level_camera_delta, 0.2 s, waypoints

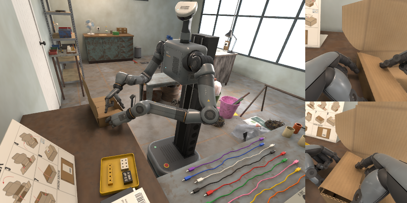R -221 547 843, 27 85 -46, -86 0 -50, 71, tips 17 -13 122, 29 106 123, 6 44 75, -13 40 67. L -207 573 753, -41 74 54, 80 1 60, 39, tips 16 -9 124, 27 -84 125, 6 -44 75, -13 -40 67. Base. Camera 614, 2 49 87, 100 -4 0

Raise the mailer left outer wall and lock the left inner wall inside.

R508512505502499497499t500500500i500503498m500500501r500500500 L498500501500500500502t501501500i500499500m500500499r500500500
